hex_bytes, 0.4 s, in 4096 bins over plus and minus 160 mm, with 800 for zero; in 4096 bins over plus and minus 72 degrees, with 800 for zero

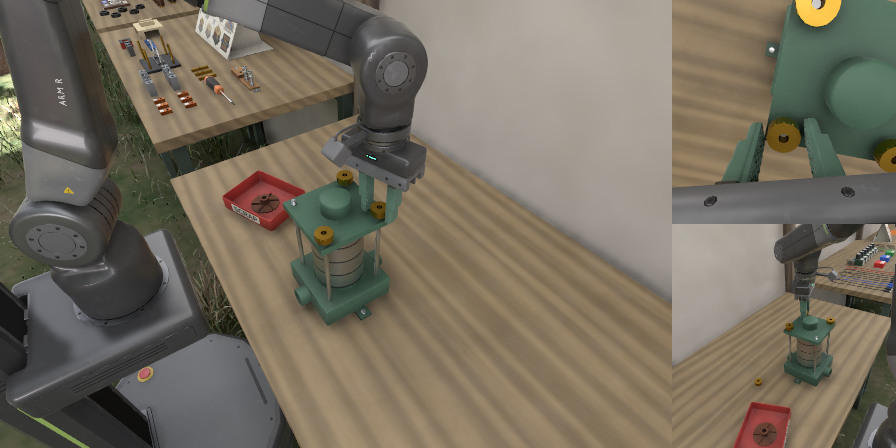R 51 391 436, 0 100 0, -76 0 65, 35. Camera 604, -3 70 72, 100 4 0

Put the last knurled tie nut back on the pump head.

7FC7F97A0800800800960
